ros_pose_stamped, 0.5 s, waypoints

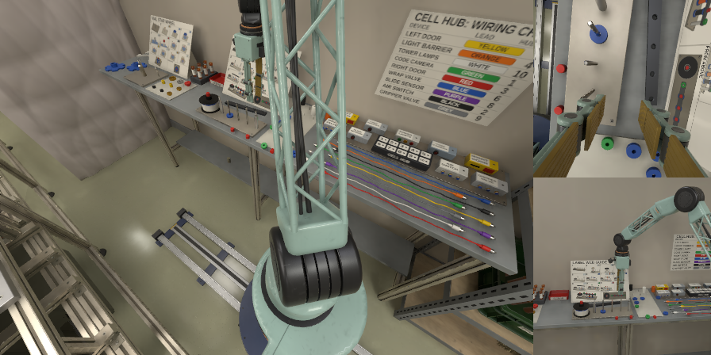R 593 -535 142, 2 0 -100, 2 -100 0, 52. Base. Camera 25 149 612, 37 -51 -77, -81 -59 0
pose: {position: {x: 0.5928, y: -0.5350, z: 0.1424}, orientation: {x: -1.000, y: -0.008, z: -0.008, w: 0.001}}
gripper: {position: 0.0521}
base: {forward: 0.0000, left: 0.0000, turn_left: 0.000}

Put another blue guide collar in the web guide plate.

pose: {position: {x: 0.4183, y: -0.6351, z: 0.0873}, orientation: {x: -1.000, y: -0.007, z: -0.001, w: 0.000}}
base: {forward: 0.0002, left: 0.0000, turn_left: 0.000}
